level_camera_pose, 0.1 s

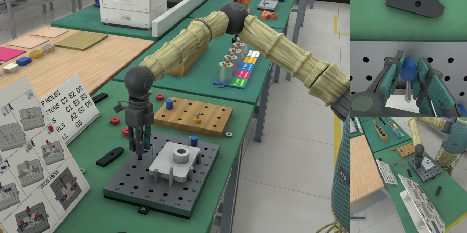R -94 727 1122, 0 100 0, 58 0 82, 25. Base. Camera 815, 1 48 88, 100 -3 0
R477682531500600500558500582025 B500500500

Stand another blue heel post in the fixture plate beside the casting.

R477682530500600500558500582019
